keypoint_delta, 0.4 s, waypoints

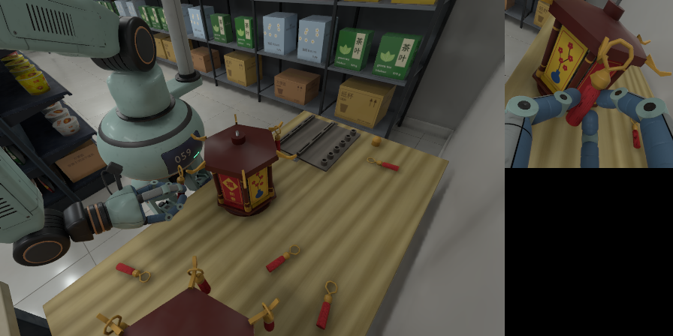R -207 405 353, 77 27 58, 60 0 -80, 17, tips 0 -18 146, 13 9 145, -13 9 145. Base. Camera 562, -5 69 72, 100 8 0

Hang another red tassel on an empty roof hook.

R501507506509501488492501510t500510496i489492494m510493495 B500500500
